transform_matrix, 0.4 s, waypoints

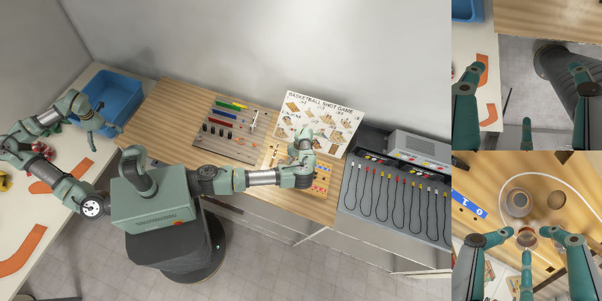R 187 -712 63, 0 0 -100, 42 91 0, 50, tips 0 -33 147, 29 16 147, -29 16 147. L 399 212 329, 0 0 -100, 0 -100 0, 142, tips 0 82 147, 71 -41 147, -71 -41 147. Base. Camera -330 -201 1277, 47 -11 -87, -24 -97 0
right matrix: -0.907 0.421 -0.001 0.187 0.421 0.907 -0.001 -0.712 0.000 -0.001 -1.000 0.063; gripper: 0.050; thumb: 0.000 -0.033 0.147; index: 0.029 0.016 0.147; middle: -0.029 0.016 0.147
left matrix: 1.000 0.001 -0.002 0.399 0.001 -1.000 0.000 0.212 -0.002 0.000 -1.000 0.329; gripper: 0.142; thumb: 0.000 0.082 0.147; index: 0.071 -0.041 0.147; middle: -0.071 -0.041 0.147
base: 0.000 0.000 0.000

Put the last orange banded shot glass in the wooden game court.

right matrix: -0.906 0.422 -0.009 0.191 0.422 0.906 -0.006 -0.704 0.005 -0.009 -1.000 0.201; middle: -0.029 0.017 0.147
left matrix: 1.000 0.001 -0.003 0.399 0.001 -1.000 0.000 0.213 -0.003 0.000 -1.000 0.329
